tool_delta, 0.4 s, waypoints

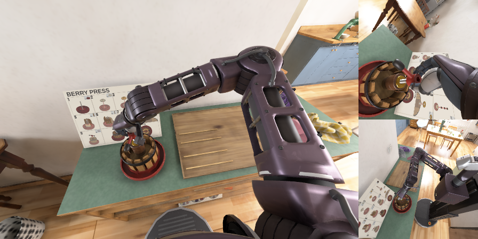R -175 353 258, 2 97 26, -100 0 10, 20, tips 13 23 104, 20 54 105, 5 55 105, -8 35 47, -18 35 42. Base. Camera 1384, 0 74 68, 100 0 0

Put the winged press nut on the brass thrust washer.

R501500503500500500485t502520494i498489497m500491496r500500500l500500500 B500500500
